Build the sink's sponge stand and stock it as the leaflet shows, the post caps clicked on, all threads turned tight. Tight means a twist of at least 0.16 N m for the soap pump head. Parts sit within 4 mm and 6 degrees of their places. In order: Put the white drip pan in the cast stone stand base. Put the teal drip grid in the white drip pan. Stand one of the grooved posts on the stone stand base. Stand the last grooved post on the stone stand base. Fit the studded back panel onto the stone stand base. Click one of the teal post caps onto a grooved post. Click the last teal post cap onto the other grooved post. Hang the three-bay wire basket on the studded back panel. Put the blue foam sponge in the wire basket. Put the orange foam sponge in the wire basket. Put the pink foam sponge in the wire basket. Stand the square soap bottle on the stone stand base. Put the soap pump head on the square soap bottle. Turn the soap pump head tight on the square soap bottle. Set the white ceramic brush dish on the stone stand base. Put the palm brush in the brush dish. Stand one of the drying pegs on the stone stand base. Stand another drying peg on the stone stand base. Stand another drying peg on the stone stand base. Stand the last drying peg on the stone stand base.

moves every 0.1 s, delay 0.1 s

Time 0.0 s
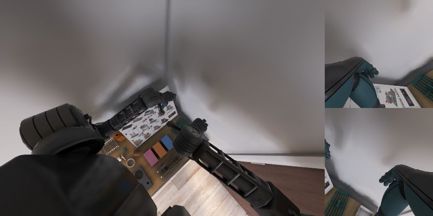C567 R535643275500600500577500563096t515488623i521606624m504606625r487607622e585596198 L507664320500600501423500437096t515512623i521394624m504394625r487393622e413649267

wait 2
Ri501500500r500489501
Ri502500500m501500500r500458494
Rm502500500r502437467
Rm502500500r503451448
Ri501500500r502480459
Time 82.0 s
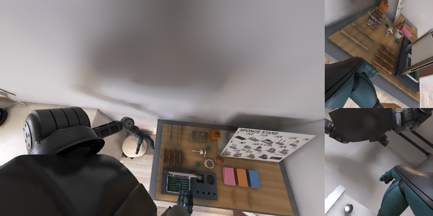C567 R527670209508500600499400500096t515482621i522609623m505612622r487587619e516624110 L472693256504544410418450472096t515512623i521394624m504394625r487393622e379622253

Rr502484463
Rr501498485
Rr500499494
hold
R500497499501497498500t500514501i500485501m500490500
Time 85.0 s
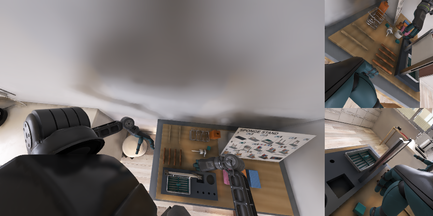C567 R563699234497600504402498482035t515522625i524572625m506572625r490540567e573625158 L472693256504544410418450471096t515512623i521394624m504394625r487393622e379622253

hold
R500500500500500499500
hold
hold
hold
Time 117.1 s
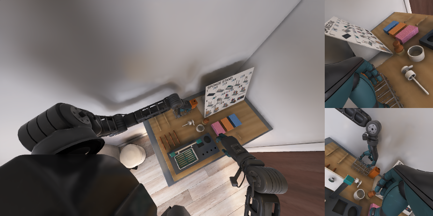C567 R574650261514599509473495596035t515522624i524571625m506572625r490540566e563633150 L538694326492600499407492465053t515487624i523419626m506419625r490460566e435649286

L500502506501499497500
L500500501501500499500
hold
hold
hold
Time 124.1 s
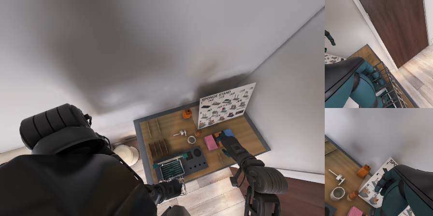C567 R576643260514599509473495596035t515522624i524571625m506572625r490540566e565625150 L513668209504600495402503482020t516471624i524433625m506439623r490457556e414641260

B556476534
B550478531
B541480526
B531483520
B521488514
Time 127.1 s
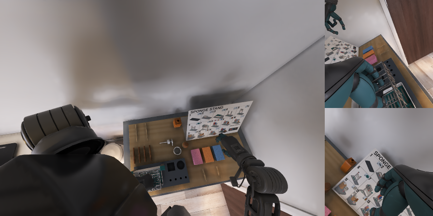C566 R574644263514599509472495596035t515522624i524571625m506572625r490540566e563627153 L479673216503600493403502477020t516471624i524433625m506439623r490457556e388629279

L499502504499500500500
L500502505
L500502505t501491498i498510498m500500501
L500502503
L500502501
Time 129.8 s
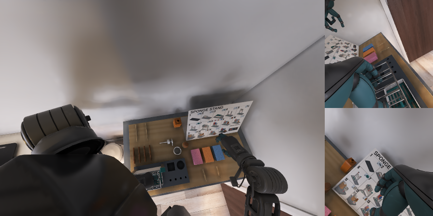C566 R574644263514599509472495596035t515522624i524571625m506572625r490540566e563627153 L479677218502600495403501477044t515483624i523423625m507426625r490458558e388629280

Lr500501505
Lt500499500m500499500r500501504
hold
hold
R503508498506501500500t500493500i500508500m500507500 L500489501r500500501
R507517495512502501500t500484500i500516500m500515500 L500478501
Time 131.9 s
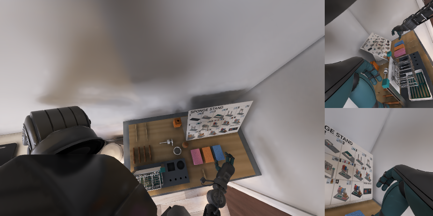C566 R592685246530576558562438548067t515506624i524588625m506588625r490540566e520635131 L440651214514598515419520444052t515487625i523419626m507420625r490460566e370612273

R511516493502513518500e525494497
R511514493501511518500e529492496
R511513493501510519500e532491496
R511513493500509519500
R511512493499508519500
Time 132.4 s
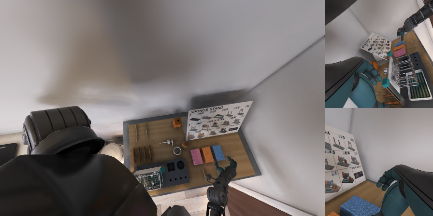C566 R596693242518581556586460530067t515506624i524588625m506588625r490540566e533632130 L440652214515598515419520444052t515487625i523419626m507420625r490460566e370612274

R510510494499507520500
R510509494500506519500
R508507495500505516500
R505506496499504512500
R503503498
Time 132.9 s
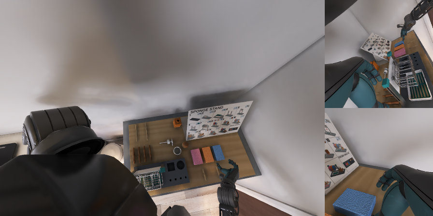C566 R601699239495584554598494517067t515506624i524588625m506588625r490540566e548626130 L441651214515598515419520444052t515487625i523419626m507420625r490460566e370612274

hold
R499500500500500501500
hold
hold
hold
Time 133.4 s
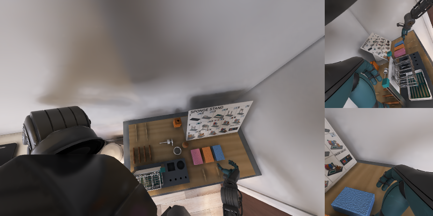C566 R602700238491584554599500516067t515506624i524588625m506588625r490540566e551624130 L441651214514598515419520444052t515487625i523419626m507420625r490460566e370612274

R500512509502499500500
R500524518503499500500
R498527521503499501500
R498523516
R500513508
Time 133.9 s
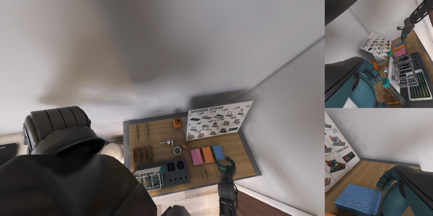C566 R601707244490582556599501517067t515506624i524588625m506588625r490540566e548630137 L440651215514598515419520444052t515487625i523419626m507420625r490460566e370612274

R499505503
hold
Rt500507500i500495500m500495500
hold
Rt500506500i500495500m500495500
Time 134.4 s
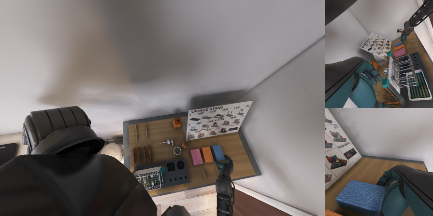C566 R601711246490582556599501517067t515506624i524587625m506587625r490540566e547632140 L441651214514598515419520444052t515487625i523419626m507420625r490460566e370612274

Rt500505500i500495500m500495500
Ri500495500
Rt500502500i500499500m500499500
Rt500504500i500499500m500499500r500501498
hold
Ri500498500r500500497
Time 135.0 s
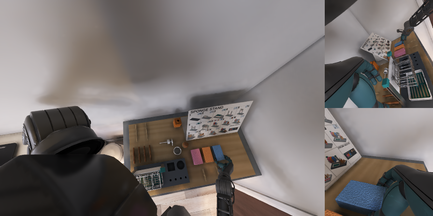C566 R601711246490582557599501517052t515513624i524581625m506581625r490540565e547632140 L441651214514598515419520444052t515487625i523419626m507420625r490460566e370612274

Rr500500498
Rt500503500m500498500
Ri500498500
R500499500
R500488500t500504500r500500499e507493494
R498474500499499499500i500498500
R490462497494496494500
R477458494487493489500i500497500m500498500
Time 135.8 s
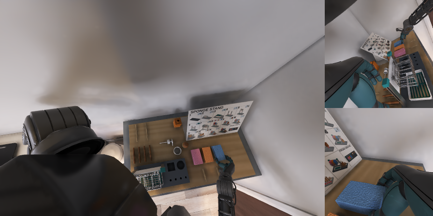C566 R601705246490582556598500517050t515515625i524580626m506580625r490541561e550630137 L441652214514598515419520444052t515487625i523419626m507420625r490460566e370612274

R466461490481490484500e506484479
R461467487478488481500
R458474484477487479500t500504500m500498500
R457480483477487478500
R457485482477487478500i499497500
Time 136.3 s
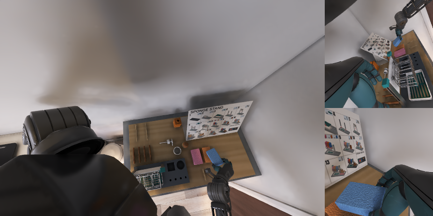C566 R585687239510596526591481538049t515515625i524579626m506579625r490541561e551623128 L441652214514598515419520444052t515487625i523419626m507420625r490460566e370612274

R457488482477487478500e492503498
R456489481477486478500e491504499
R455489481477486478500r500500501e488506499
R452488481477486479500t501503500i500498500e484508500
R449486484478486480500r500500502e481510502
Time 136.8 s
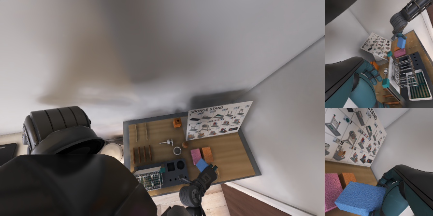C566 R563680227547588493567470568048t515516625i523578626m506579625r490541561e546625126 L441652214514598515419520444052t515487625i523419626m507420625r490460566e370612274

R447483490480489483500t500502500e476515507
R446479497483493486500e470520514
R446476501485493487500
R446474501487491487500r500500501
R447473497488487487500i500499500
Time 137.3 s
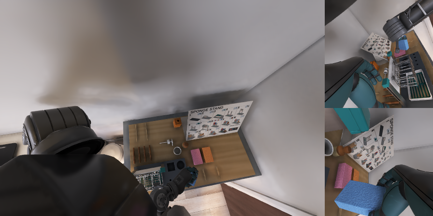C566 R536669222573565478544480588049t515515625i524578626m506579625r490541563e533633130 L440652214514598515419520444052t515487625i523419626m507420625r490460566e370612274

R448473493488484487500
R449473488488482487500e486500497
R449472486490482489500e487499495
R449473487493482493500
R450475489496483497500
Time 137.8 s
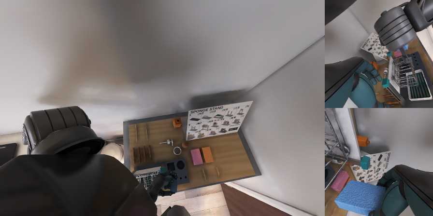C566 R509653219590542491513493599049t515515625i524579626m506579625r490541564e522635131 L441652214514598515419520444052t515487625i523419626m507420625r490460566e370612274

R457481493499485505500
R466488498501487512500
R480501501501491512500
R492513501500495508500
R499513500
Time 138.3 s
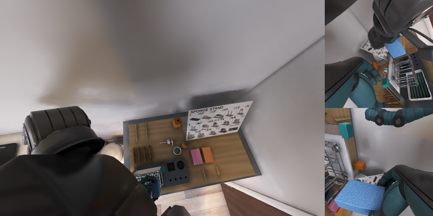C566 R489645216586549512489494599049t515515625i524579626m506579626r490541564e518632127 L441652214514598515419520444052t515487625i523419626m507420625r490460566e370612274

R500506500500499501500
hold
hold
hold
R501502500501500500500
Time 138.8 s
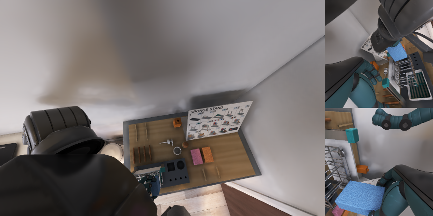C566 R488649217583553515486494599049t515515625i524579626m506579626r490541564e520632126 L441652214514598515419520444052t515487625i523419626m507420625r490460566e370612274

R501503500502500500500
R501504501502500500500
R500504501502499500500
R500505500
R500506500
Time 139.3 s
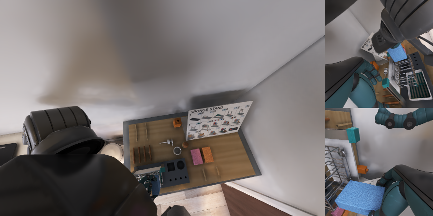C566 R488650217583553516486492599049t515515625i524579626m506579626r490541564e521632126 L440652214514598515419520444052t515487625i523419626m507420625r490460566e370612274

R500506500
R500507501
R500511500
R500516501e503503505
R500518501e503503506
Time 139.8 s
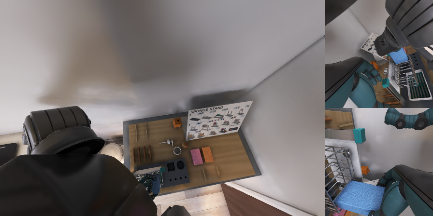C566 R488655217583553517486491599049t515515625i524579626m506579626r490541564e522632127 L441652214514598515419520444052t515487625i523419626m507420625r490460566e370612274

R500518501
R499518500
R499517500
R500512501
R500507501
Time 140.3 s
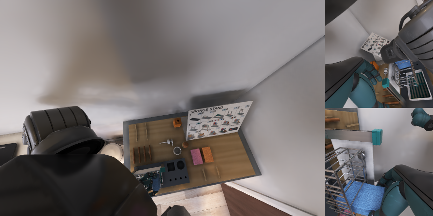C566 R488664217583553517486491599049t515515625i524579626m506579626r490541564e523633129 L440652214514598515419520444052t515487625i523419626m507420625r490460566e370612274

R500504501
R500504500
hold
hold
hold
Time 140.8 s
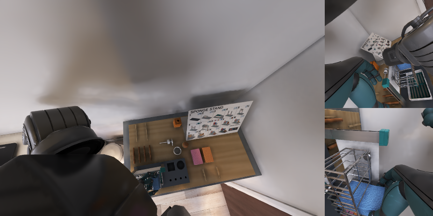C566 R488667218583553517486491599049t515515625i524579626m506579626r490541564e523633129 L441652214514598515419520444052t515487625i523419626m507420625r490460566e370612274

hold
Rt500500499i500500499m500501500r500500501
Rt500496500i500505500m500505500
Rt500492500i500509500m500509500r500499502
Rt501493500i500508500
Rt501495500m500505500
Rm500502500
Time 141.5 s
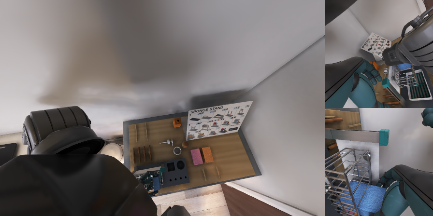C566 R488667218583553517486491599065t515507625i524587626m506587626r490540566e523633129 L441652214514598515419520444052t515487625i523419626m507420625r490460566e370612274

hold
hold
R498499500 L498500500
R490493498 L490504498
R481487497500501500500 L479508495499501500500
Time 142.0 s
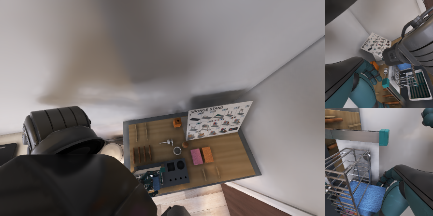C566 R488667218583553517486491599069t515505625i524588626m506589626r490540566e523633129 L440652214515598515419520444052t515487625i523419626m507420625r490460566e370612274

R482481497500502500500 L469511493498502499500
R492478499500505501500 L465512493498502498500
R514476504502511502500t500503500i500499500m500498500r500501498 L470510494499502498500
R534479510504516503500t500499500i500501500m501500500r500501500e501503506 L478507495499501499500
R548489517507520505500t500503500i500498500m500498500r500500499e506506511 L489504498499500499500
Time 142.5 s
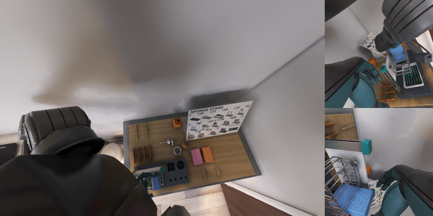C566 R483658217583554513491491599069t515505625i524588626m506589626r490540566e515634129 L427656211517598512419521446052t515487625i523419626m507420625r490460566e368609278

R553501521509522507500t500500499i500499500m500500499r500500501e507507513
R553513522512524510500e508507513 L500500500
R552521521514525513500t500499500m500501500
R551525519516525516500
R550525518517524517500
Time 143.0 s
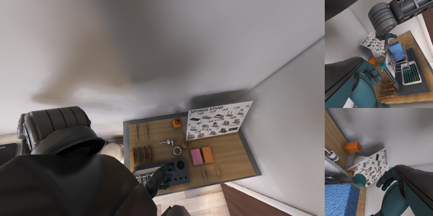C566 R511659226573567489537475590066t515506624i524587626m506588625r490541566e519637135 L423658210518598511419521446052t515487625i523419626m507420625r490460566e368608278

R551525516518522518500
R552525514520520519500
R553526509521518519500e522493492
R554526506522515518500
R554527502524512517500
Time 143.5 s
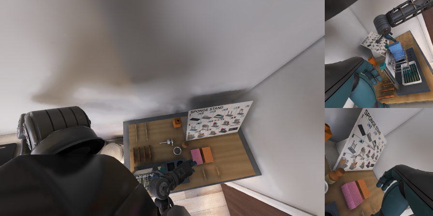C566 R534673234545589490573470561067t515506625i524587626m506588625r490541566e526637136 L423658210518598511419521446052t515487625i523419626m507420625r490460566e368608278

R553529498524510517500
R553531496524509517500
R553531496524509518500
R552530495523509520500
R549528495522509520500
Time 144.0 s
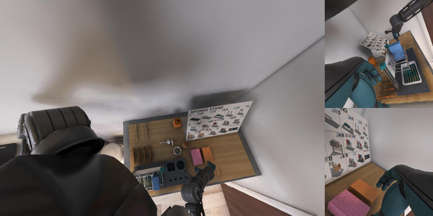C566 R561688236515596524592478532067t515506625i524587626m506588625r490541566e538627125 L423658210518598511419521446052t515487625i523419626m507420625r490460566e368608279

R541522496518507517500e514491496
R529515497514505513500e511494499
R516507499508503507500
hold
hold
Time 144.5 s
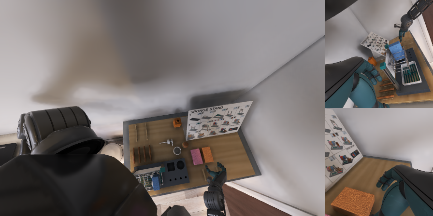C566 R582699235492584554599500515067t515506625i524587626m506588625r490541566e545623123 L423658210518598511419521446052t515487625i523419626m507420625r490460566e368608279

R499500500
hold
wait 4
R499500500
hold
hold
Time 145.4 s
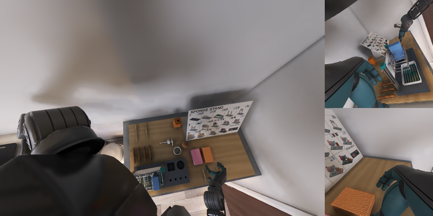C566 R582700235492584554599500515067t515506625i524587626m506588625r490541566e544623123 L423658210518598511419521446052t515487625i523419626m507420625r490460566e368608278

hold
R498511509500501500500
R497521517499502499500
R496524520
R498520515
R499512508
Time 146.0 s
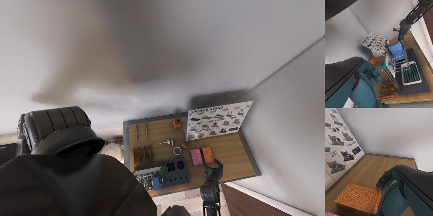C566 R581706240493584554599499513067t515506625i524587626m506588625r490541566e541629130 L423658211518598511419521446052t515487625i523419626m507420625r490460566e368608278

hold
hold
Rt500506500i500495500m500494500
Rt500502500i500499500m500499500
Rt500504500i500499500m500498500r500500498
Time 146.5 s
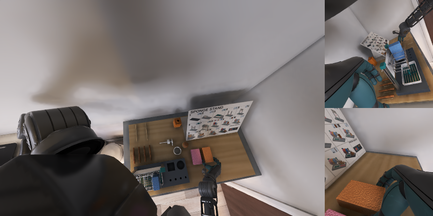C566 R580710242494584553599499513064t515507625i524586626m506587625r490541566e539632133 L423658210518598511419521446052t515487625i523419626m507420625r490460566e368608278

Rt500504500i500495500m500495500r501500500
Ri500495500m500495500
Rt499504500i500496500m500495500r500500501
Rt499504500i500496500m500496500
Rt500501500i500499500m500499500
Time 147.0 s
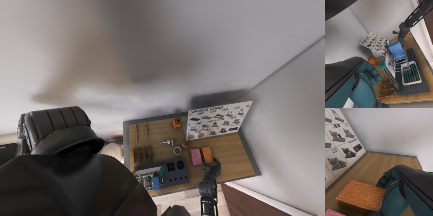C566 R580709242494584553599499513053t515512625i524581626m506580625r490541566e539632132 L423658210518598511419521446052t515487625i523419626m507420625r490460566e368608278

Rt500503500i500498500m500498500r500500498
Rt500504500i500498500r500500497
Rr500500497
Rm500498499r500500498
Rt500504499i500497499m500497499
Rr500500499
R500498500
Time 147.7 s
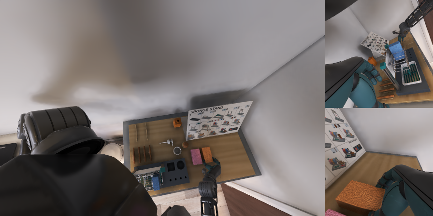C566 R580709242494584553599499513049t515514625i524578625m506578625r490541562e539632132 L423658210518598511419521446052t515487625i523419626m507420625r490460566e368608278

R500487500e506495495
R497474500500500499500e508491490
R486464500498499493500e499493488
R471459501495498487500e488497488
R459458501493497482500e479501490
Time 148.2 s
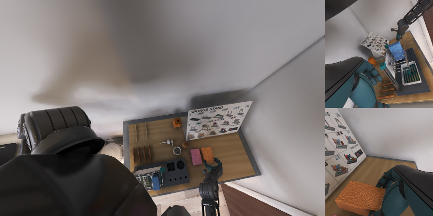C566 R578700242497585553599495514048t515515624i524578625m506578625r490541562e541629129 L423658210518598511419521446052t515487625i523419626m507420625r490460566e368608279

R454459500492497479500e475504494
R451461499492498479500e472505497
R450461498492498479500e471506499
R449462498492498480500e470506501
R448463497492497480500e471506502
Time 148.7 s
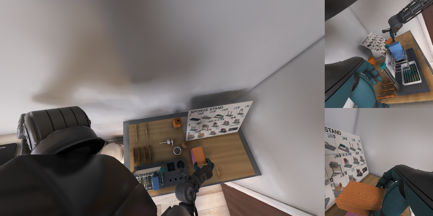C566 R558681241523588542592467520048t515515624i524578625m506578625r490541562e528631126 L423658210518598511419521446052t515487625i523419626m507420625r490460566e368608278

R447465496492496479500e472504502
R447467494492495478500e474503501
R446468493492493479500e477500500
R447469492491492480500e481498498
R447469491491490481500
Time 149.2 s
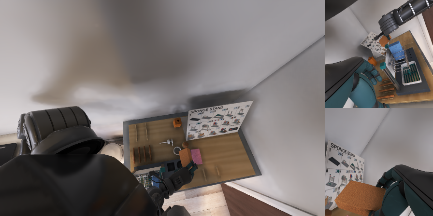C566 R532661238552579532572439532048t515515624i524578625m506578625r490541562e514632126 L423658210518598511418521446052t515487625i523419626m507420625r490460566e368608278

R446470490490489482500
R446471489489487485500
R445474489488486487500
R445478485485485489500
R445483482482484490500
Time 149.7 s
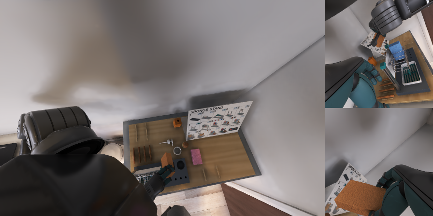C566 R502644232569565531540429559048t515515624i524578625m506578625r490541562e505629122 L423658210518598511419521446052t515487625i523419626m507420625r490460566e368608278

R449489478477483489500
R455494476474482488500
R467500478472484487500
R481505482472486486500
R493512487472488484500
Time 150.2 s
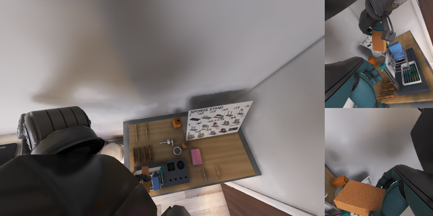C566 R478638221574562525505457590048t515515624i524578625m506578625r490541562e497619113 L423658210518598511418521446052t515487625i523419626m507420625r490460566e368608279

R501518490475490484500
R502524494483493489500
R502525497490496495500
R502517499
R501506500499500499500
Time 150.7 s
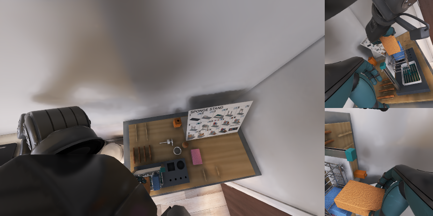C566 R477648216584552516484494599048t515515624i524578625m506578625r490541562e494615111 L423658210518598511418521446052t515487625i523419626m507420625r490460566e368608278

hold
hold
hold
R499502499502499498500
R499504498504498496500
